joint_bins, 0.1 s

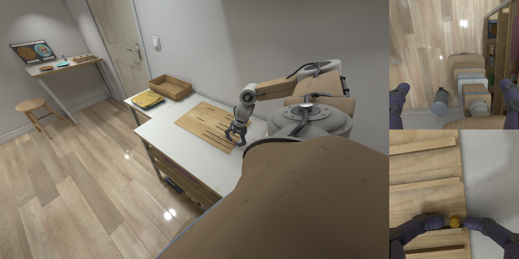R joints 68 94 -99 102 -58 -5 -76, 203 -568 5, 0 0 -100, -99 13 0, 24, tips 0 -21 130, 0 20 130. L joints 156 0 -136 82 -59 70 -106, 384 142 410, 0 0 -100, 0 -100 0, 126, tips 0 75 146, 0 -74 147. Torso joints 512. Base. Head -50 45. Camera 71 -66 583, 45 -54 -71, -77 -64 0

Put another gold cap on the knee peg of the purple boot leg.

128 128 128 128 128 128 128 49 128 128 128 128 128 128 128 128 128 128 128 128 128 255 128 128 128 128 128 128 128 128 128 128 128 128
